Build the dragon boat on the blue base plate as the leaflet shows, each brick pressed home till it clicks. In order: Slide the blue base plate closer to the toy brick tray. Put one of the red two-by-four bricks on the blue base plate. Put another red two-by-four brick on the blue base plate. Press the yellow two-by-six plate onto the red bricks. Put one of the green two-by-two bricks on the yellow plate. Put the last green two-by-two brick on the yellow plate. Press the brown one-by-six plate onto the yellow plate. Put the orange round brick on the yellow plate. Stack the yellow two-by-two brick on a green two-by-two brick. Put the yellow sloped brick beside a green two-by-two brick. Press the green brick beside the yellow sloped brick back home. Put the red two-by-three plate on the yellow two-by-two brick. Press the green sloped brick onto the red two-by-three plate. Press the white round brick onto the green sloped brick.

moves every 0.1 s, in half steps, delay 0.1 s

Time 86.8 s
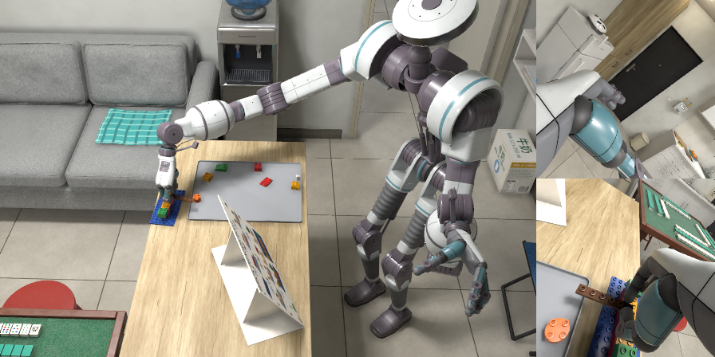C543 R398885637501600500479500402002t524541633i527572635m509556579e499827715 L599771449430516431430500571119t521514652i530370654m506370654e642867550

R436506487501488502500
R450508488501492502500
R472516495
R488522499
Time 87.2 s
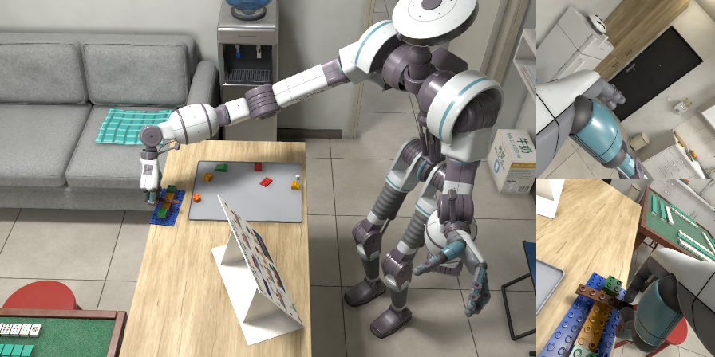C543 R387886634501600499486499401002t524541633i527572635m509556579e490817698 L599771449430516431430500571119t521514652i530370654m506370654e642867550

hold
hold
R501500502
hold
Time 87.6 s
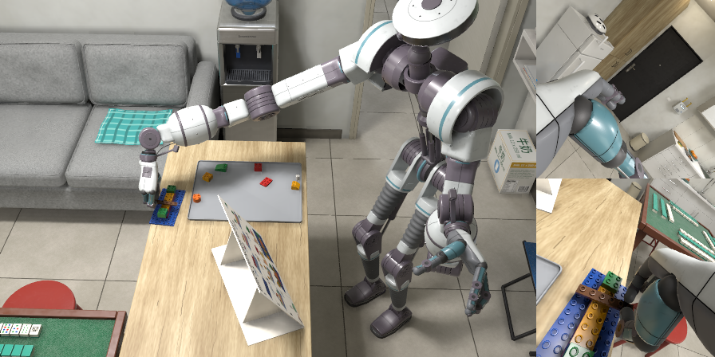C543 R387888634500600500485500401002t524541633i527572635m509556579e490817697 L599771449430516431430500571119t521514652i530370654m506370654e642867550

R500502500
hold
R500502500503502496500
R499506498504506491500
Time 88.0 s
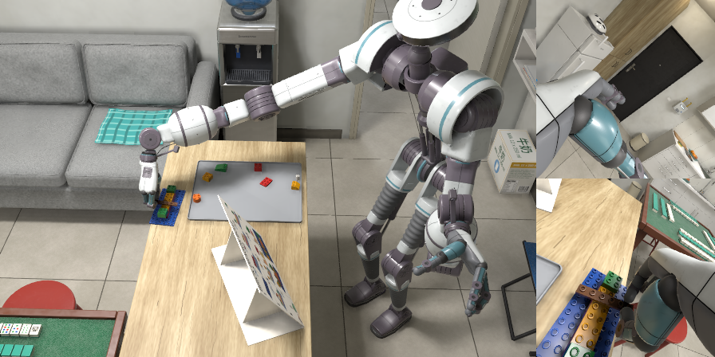C543 R387889634502600501485501401002t524541633i527572635m509556579e490817696 L599771449430516431430500571119t521514652i530370654m506370654e642867550

R496508497505510488500
R496510497505510488500
R499508498504506491500
R500506500
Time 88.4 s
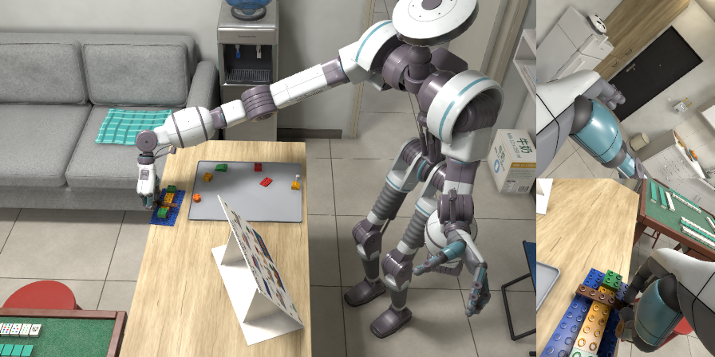C543 R387890634510599503479505402002t524541633i527572635m509556579e487812689 L599771449430516431430500571119t521514652i530370654m506370654e642867550

R500504500
hold
hold
R500502500
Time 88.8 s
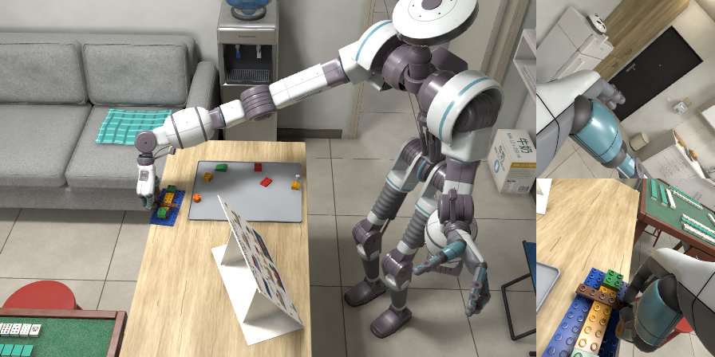C543 R387891634510599504479506402002t524541633i527572635m509556579e487811688 L599771449430516431430500571119t521514652i530370654m506370654e642867550

hold
Rt500503499i500497499
R500498500t501500500i500499500
Rt500499500i500501500
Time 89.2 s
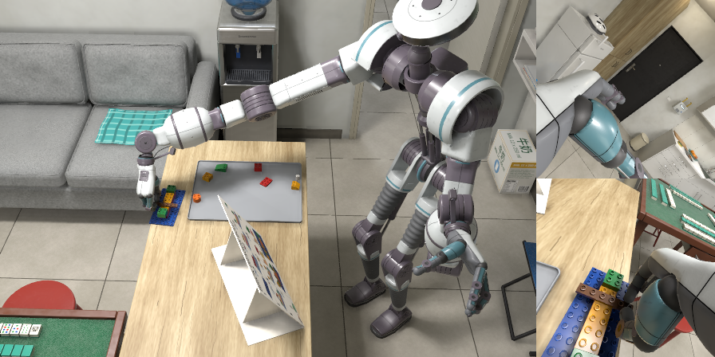C543 R387891634510599504479506402002t524541634i527572636m509556579e487811688 L599771449430516431430500571119t521514652i530370654m506370654e642867550

hold
Rt500498500i500502500
Rt500497500i499505500m500499504
Rt500495500i499507500m500498509
